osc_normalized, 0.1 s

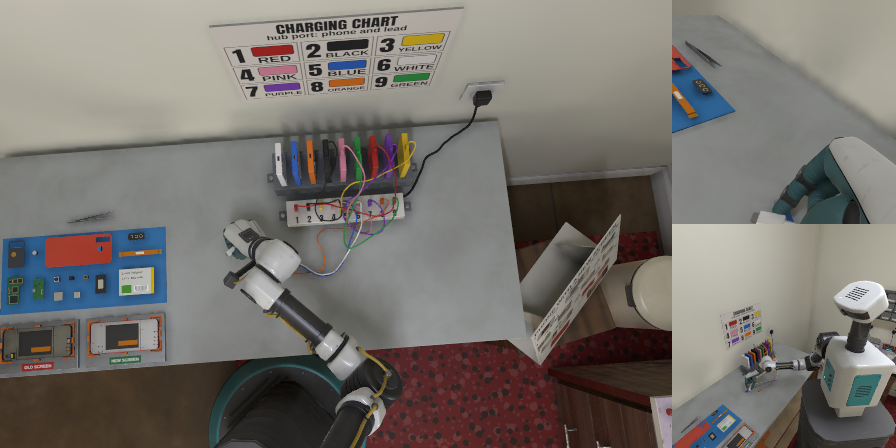R 453 -347 867, 10 36 -93, 98 -19 3, 1, tips 15 36 124, 16 58 125, 7 45 63, -10 43 56, -22 41 51. Base. Camera 166 -430 2091, 13 -11 -99, -70 -71 -1

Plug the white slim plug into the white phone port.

[0.014, -0.024, 0.034, -0.068, -0.029, -0.015, 0.99, 0.000, 0.000, 0.000, 0.000, 0.000, 0.000, 0.000, 0.000, 0.000, 0.000, 0.000, 0.000, 0.000, 0.000, 0.000, 0.000, 0.000, 0.000]
